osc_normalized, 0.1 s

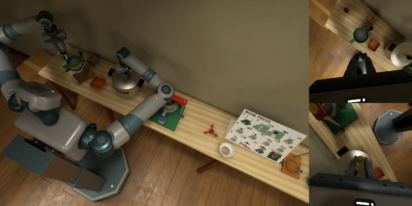R 583 -56 278, 0 0 -100, -77 64 0, 27. L 501 378 409, 0 0 -100, 71 -71 0, 27. Base. Camera -44 -523 1411, 43 16 -89, 44 -90 5

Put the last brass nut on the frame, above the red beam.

[0.000, 0.000, 0.000, 0.000, 0.000, 0.000, 1.00, 0.000, 0.000, 0.000, 0.000, 0.000, 0.000, 0.69, -0.041, -0.194, -0.003]
